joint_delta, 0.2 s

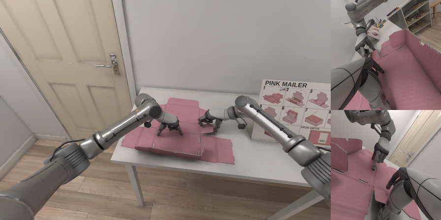R joints 47 35 -42 72 97 -58 -53, 708 -131 18, 1 26 -96, 27 93 25, 22, tips 15 24 122, 17 78 124, 6 47 80, -11 43 71. L joints 40 26 -39 91 63 -70 -30, 643 54 14, 1 0 -100, -22 97 0, 72, tips 9 9 133, 15 -110 135, 7 -47 79, -11 -44 70. Torso joints 789. Base. Camera 133 9 645, 74 10 -67, 13 -99 0

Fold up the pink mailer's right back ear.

R550491458506461469576501t500500500i500500500 L495496496479506509481496t500497501i501501501m500500500r500500500 T499 B500500500
